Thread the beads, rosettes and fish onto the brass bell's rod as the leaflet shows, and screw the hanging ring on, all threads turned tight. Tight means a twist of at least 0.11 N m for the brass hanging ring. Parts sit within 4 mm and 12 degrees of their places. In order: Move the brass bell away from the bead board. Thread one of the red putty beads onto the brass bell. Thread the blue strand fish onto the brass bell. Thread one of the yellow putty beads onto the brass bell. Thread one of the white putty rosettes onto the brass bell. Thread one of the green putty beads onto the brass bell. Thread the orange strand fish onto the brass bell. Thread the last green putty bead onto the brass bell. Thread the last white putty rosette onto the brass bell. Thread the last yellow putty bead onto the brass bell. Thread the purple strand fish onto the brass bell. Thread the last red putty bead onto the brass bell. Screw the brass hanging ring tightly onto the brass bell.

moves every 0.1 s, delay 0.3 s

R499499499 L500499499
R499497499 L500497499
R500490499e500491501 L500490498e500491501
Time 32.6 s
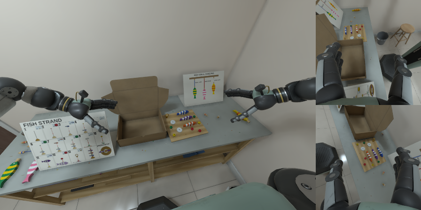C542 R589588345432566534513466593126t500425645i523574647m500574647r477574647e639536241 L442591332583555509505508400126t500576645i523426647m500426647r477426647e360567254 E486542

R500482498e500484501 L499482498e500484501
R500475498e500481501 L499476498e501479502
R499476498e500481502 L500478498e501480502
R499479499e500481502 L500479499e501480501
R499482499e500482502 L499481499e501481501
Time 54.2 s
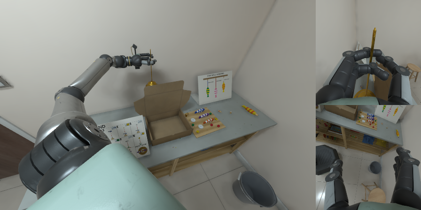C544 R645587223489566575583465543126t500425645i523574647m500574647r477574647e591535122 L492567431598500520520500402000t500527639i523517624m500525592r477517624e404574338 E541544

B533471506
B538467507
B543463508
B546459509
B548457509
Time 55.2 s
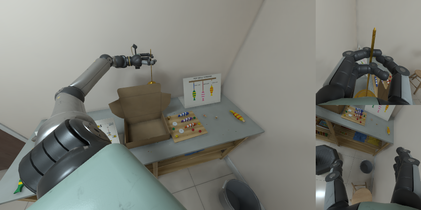C544 R645588223488566575584466543126t500425645i523574647m500574647r477574647e585536121 L492566430598500520520500402000t500527639i523517624m500525592r477517624e399574337 E541544

B548458509
B545461508
B541465507
B536469507
B531473506
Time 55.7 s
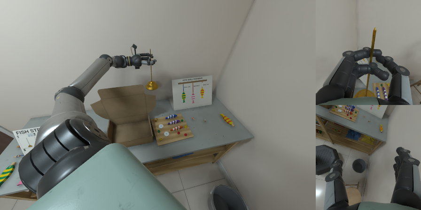C544 R645587222488566575584466543126t500425645i523574647m500574647r477574647e585535121 L491566430598500520520500402000t500527639i523517624m500525592r477517624e399574337 E541544

B524478505
B519483504
B513488503
B507494501
hold
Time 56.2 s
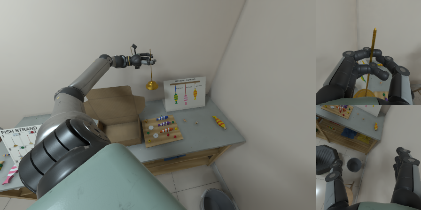C544 R644587222488566575584466543126t500425645i523574647m500574647r477574647e588535121 L491566430598500520520500402000t500527639i523517624m500525592r477517625e402574337 E541544

hold
hold
hold
hold
hold
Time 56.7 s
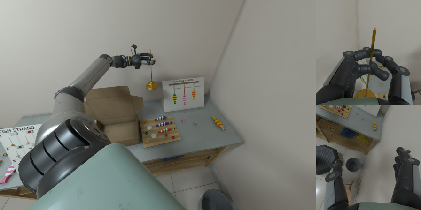C544 R645587222489566575583466543126t500425645i523574647m500574647r477574647e589535121 L491567430598500520520500402000t500527639i523517624m500525592r477517624e403574337 E541544

hold
hold
hold
hold
E490504
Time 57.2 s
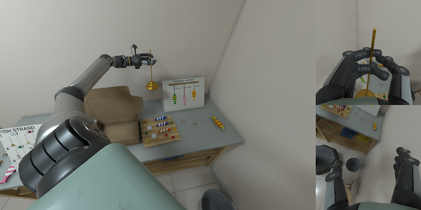C544 R645587222488566574584466543126t500425645i523574647m500574647r477574647e589535121 L491567430598500520520500402000t500527639i523517624m500525592r477517624e403574337 E541544

E468514
E443525
E432530
E443525
hold
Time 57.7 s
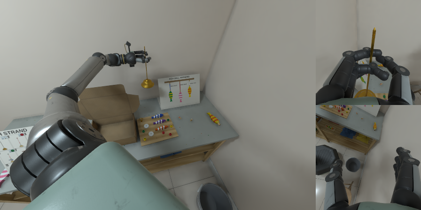C546 R645587234483566573580466549126t500425645i523574647m500574647r477574647e597535129 L477566430596500527527500404000t500527639i523517624m500525592r477517624e395573330 E536546

hold
hold
hold
hold
hold
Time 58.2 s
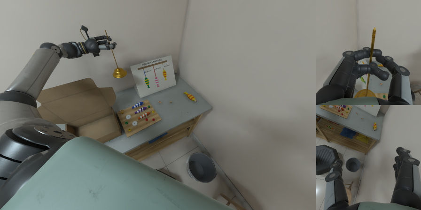C552 R640585270466566567566466567126t500425645i523574647m500574647r477574647e618533156 L431564420587500549549500413000t500527639i523517624m500525592r477517624e375571305 E523552

hold
L513495491
L526495484
L536501481500501501500t500498499m500497507
L543508480500502500500m500495510
L544514481
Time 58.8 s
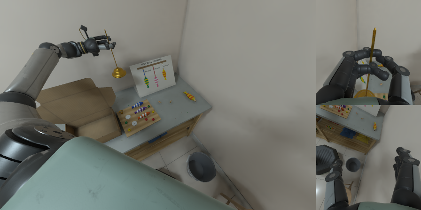C552 R640585270466566567566466567126t500425645i523574647m500574647r477574647e618533156 L434563419587500549549500413000t500527639i523517624m500525592r477517624e374574303 E523552

L543518482499502500500m500496510e507521496
L542520483e508519497
L540522484500502501500e509519498
L539523485e511519500
L539524486500501500500e512519500
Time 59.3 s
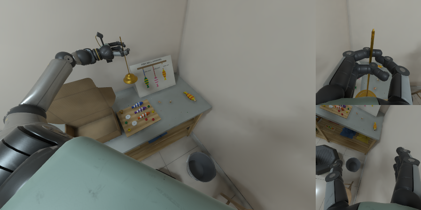C552 R640585270466566567566466567126t500425645i523574647m500574647r477574647e618533157 L457571410588500547547499412000t500525638i523517624m500525591r477518623e378587300 E523552

L539525485500502500500
L538526485
L537526486500502501500
L538528486
L536526487500501500500
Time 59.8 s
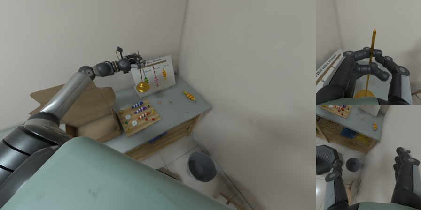C552 R640585270466566567566466567126t500425645i523574647m500574647r477574647e618533156 L478586403590500544544500410000t500525638i523518623m500524591r477518624e385598300 E523552

L536528486500502500500
L536529486
L536530487500502501500
L535530487
L533530487499502500500e521514501
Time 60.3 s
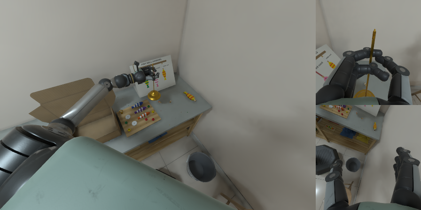C552 R640585270466566567566466567126t500425645i523574647m500574647r477574647e618533156 L497601397591500542542500409000t500525638i523518623m500524591r477518623e393607300 E523552

L531531487e520513501
L529530488500501501500
L522528490500501501500
L513525493
L505523496
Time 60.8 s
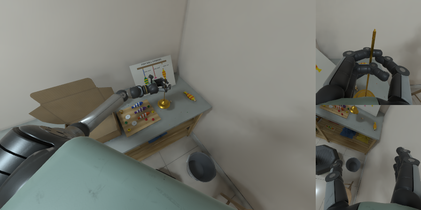C552 R640585270466566567566466567126t500425645i523574647m500574647r477574647e618533156 L518620390592500539539500408000t500525638i523518623m500524591r477518623e407618299 E523552

L500521498
L498514499
L498508499
L499505499
L499504498
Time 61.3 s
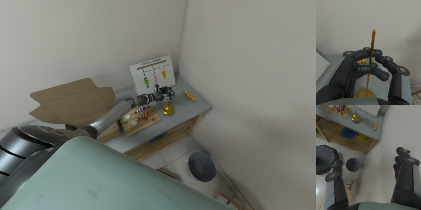C552 R640585270466566567566466567126t500425645i523574647m500574647r477574647e617533156 L523634388592500538538500408000t500525638i523518623m500524591r477518624e412621298 E523552

L499504499
L499504499
hold
L498502499
hold
